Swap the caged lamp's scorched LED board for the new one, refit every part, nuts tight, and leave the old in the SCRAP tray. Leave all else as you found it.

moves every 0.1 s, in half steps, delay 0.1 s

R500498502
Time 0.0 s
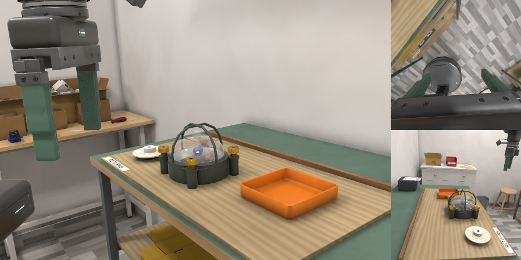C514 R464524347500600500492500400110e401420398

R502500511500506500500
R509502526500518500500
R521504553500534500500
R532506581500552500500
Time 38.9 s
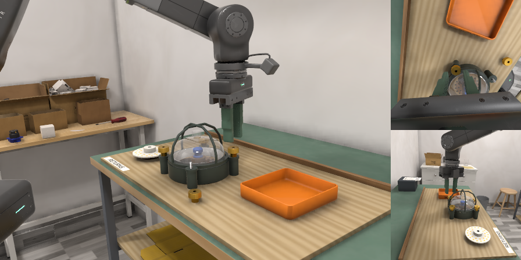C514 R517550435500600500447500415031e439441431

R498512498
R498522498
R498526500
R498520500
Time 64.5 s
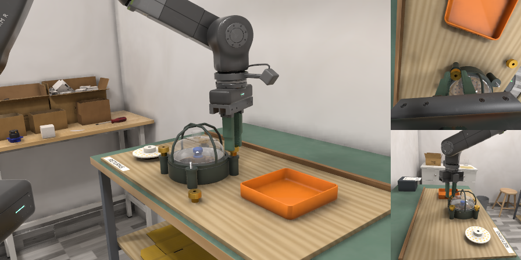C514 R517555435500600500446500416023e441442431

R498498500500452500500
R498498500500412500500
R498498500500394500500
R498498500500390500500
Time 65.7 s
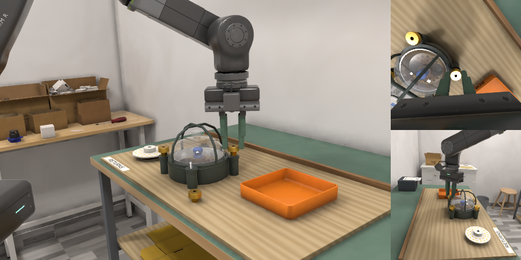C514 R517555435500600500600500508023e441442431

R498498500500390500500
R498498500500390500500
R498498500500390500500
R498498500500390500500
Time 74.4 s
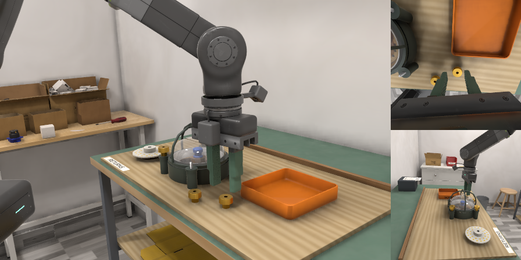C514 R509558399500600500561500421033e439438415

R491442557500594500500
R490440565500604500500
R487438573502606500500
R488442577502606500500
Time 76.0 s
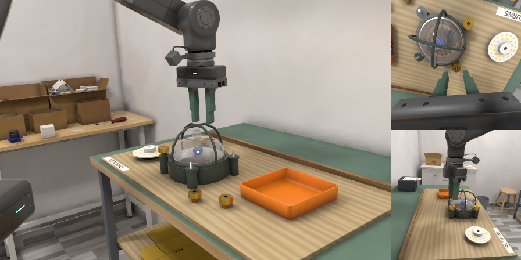C514 R501548458500600499427500568031e429436440

hold
hold
hold
R498510498
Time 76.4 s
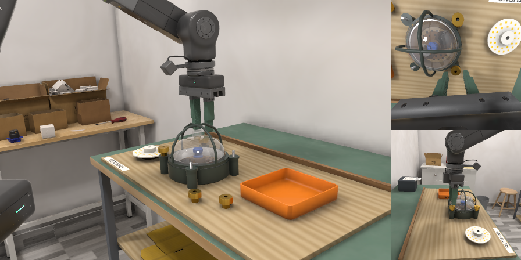C514 R501550458500600499433500575031e429436440

R498522498
R498526498
R498520498
R498510498502500498500
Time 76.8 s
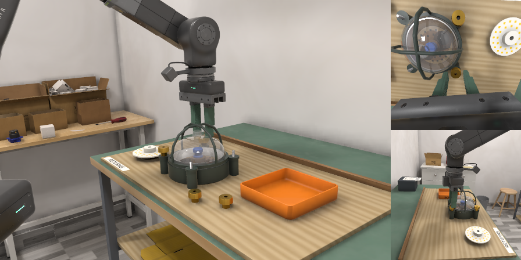C514 R501554458500600499433500574031e431438441

R498502500
R498498500500500500500
R498498500500500500469
hold
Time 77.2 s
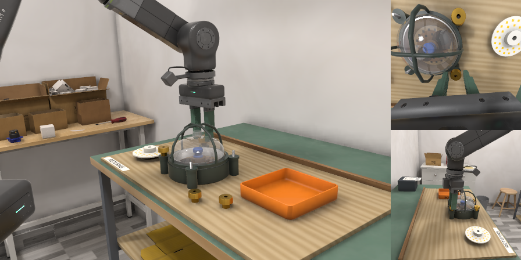C514 R501556458500600500433500574031e432438441

hold
hold
hold
hold
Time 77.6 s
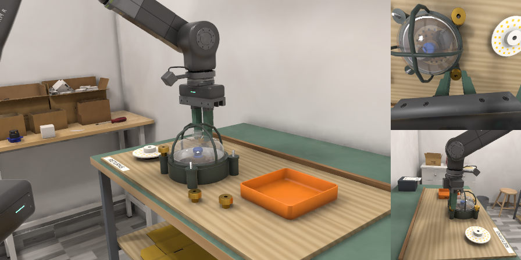C514 R501556458500600500433500574023e432438441

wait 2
R498498498500452500500
R498498498500402500500
R498498498500384500500
R498498498500384500500
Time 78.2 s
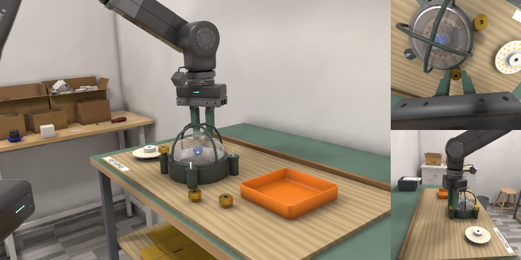C514 R501556458500600500403500526023e432438441

R498498498500384500500
R498498498500382500500
R498498498500382500500
R498498498500384500500
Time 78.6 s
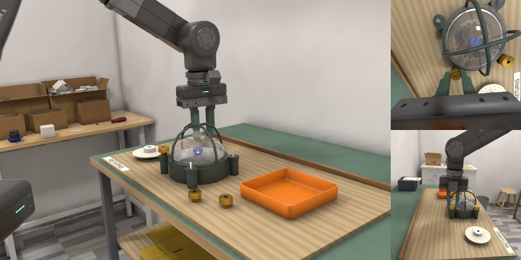C514 R501556458500600500419500442023e432438441

R498498498500384500500
R498498498500382498500
R498498498500382498500
R498498498500382498500
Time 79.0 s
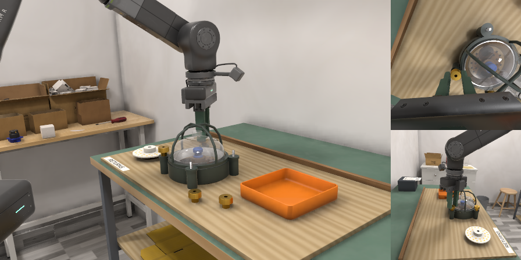C514 R501556458500600500493500400023e432438441

R498498498500382500500
R498498498500382500500
R498498498500384498500
R498498498500384498500
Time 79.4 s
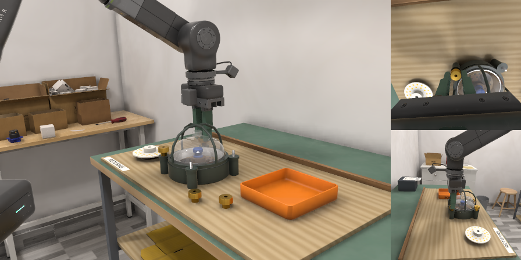C514 R501556458500600500573500432023e432438441

R498498498500382500500
R498498498498382500500
R498498498498384500500
R498498498500392500510
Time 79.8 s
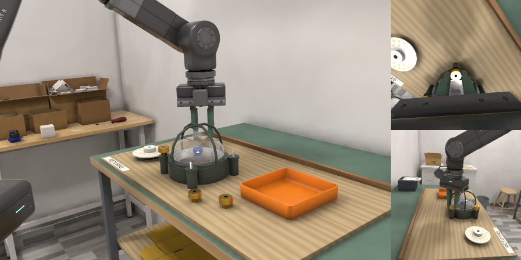C514 R501556458500600500600500502023e432438441

R498498498500432498508
R498498498500476498500
R498498498500496500500
hold
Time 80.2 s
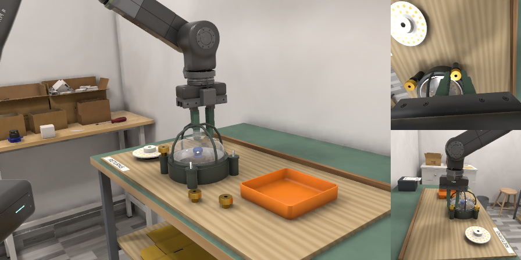C514 R501556458500600500591500542032e432438441

hold
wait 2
R498492500500550500500
R498484500500598500500
R498484500500614500500
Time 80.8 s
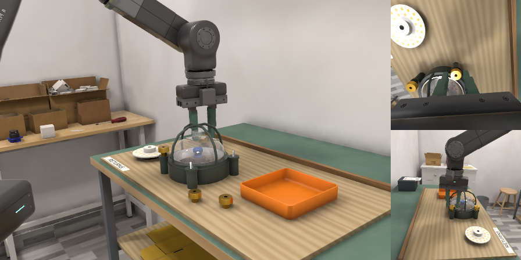C514 R501555458500600500598500518031e431437441

R498488498500616500500
R498492498500618500500
R498496498500618498500
R498498500500616498500
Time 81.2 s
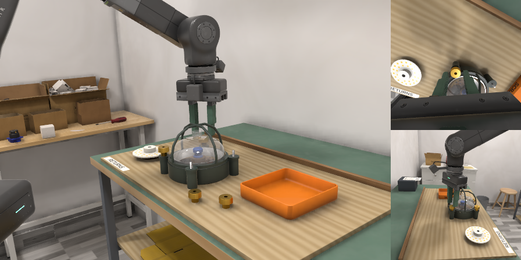C514 R501553458500600500583500444031e430437441

R498498500500616500500
R498498500502616500500
R496498497502616500500
R496498497500618500500
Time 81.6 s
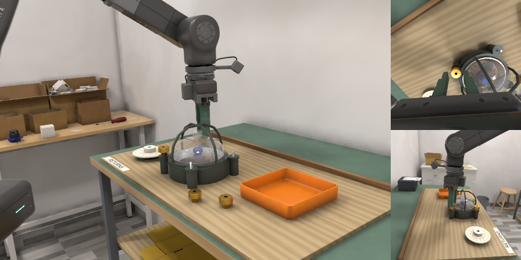C514 R501553458500600500510500401031e430437441

R498498500500618500500
R498498500500616500500
R498498498500616500500
R498498498500616500500
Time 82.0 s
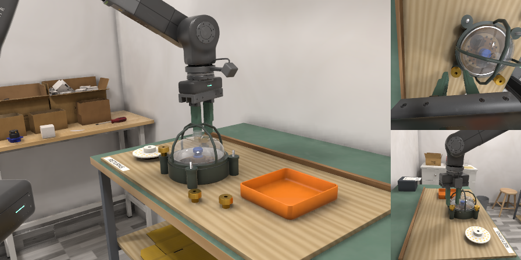C514 R501553458500600500429500429031e430437441

R498500498500618498500
R498504500500618498500
R498506500502616500500
R498510500502616500500
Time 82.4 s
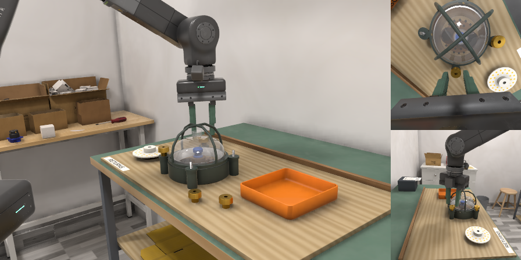C514 R501553458500600500402500521031e431437441

R498514498500608500469
R498510498500568500500
R498502500500524498500
hold
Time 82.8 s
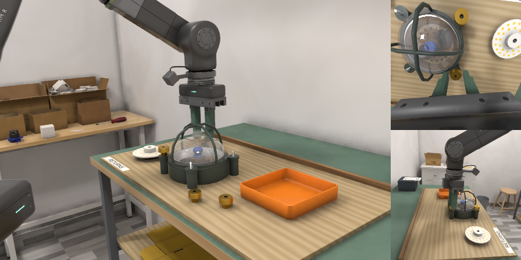C514 R501556458500600500432500573031e432438441

hold
R498498498
hold
hold
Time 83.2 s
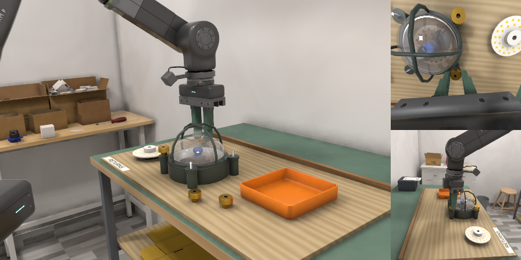C514 R501556458501600500433500574023e431438441

R498498498500492500500
R498498498500452500500
R498498498500408500500
R498498498500388500500
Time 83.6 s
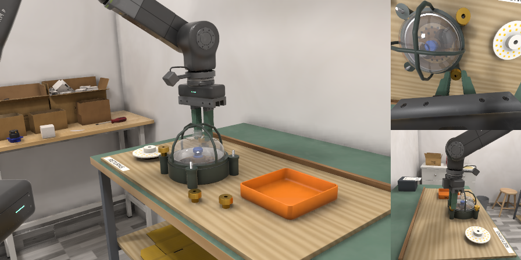C514 R501556458500600500417500555023e432438441

R498498498498384500500
R498498498498382500500
R498498498500382500500
R498498498500384500500
